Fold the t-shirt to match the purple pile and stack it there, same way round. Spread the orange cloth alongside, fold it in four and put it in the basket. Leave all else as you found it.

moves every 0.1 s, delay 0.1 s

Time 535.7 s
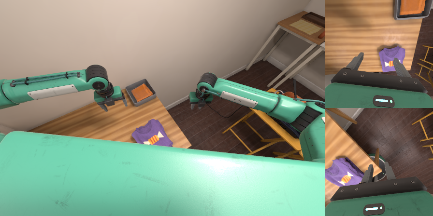C560 R552660343499600500600501503034e630595293 L443640332500600500596500529090e358573296 E506560

hold
hold
hold
hold
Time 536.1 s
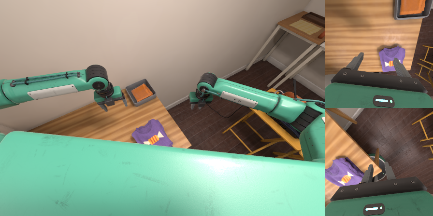C560 R552659343499600500600501503034e630595293 L443640332500600500596500529090e358574296 E506560

hold
hold
hold
hold
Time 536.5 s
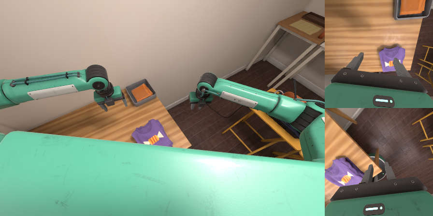C560 R552659343499600500600501503034e630595293 L443640332500600500596500529090e358573296 E506560

done
